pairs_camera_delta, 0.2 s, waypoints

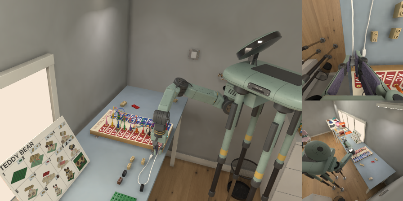R 41 286 1391, -3 82 57, -94 -22 27, 11. Base. Camera 1749, 7 -88 -47

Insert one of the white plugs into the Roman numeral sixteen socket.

position x=+6 y=-46 z=-4 rotation rx=-9.1 ry=-2.4 rz=+2.0 grip=-11 | base forward=+0 left=+0 turn_left=+0.0
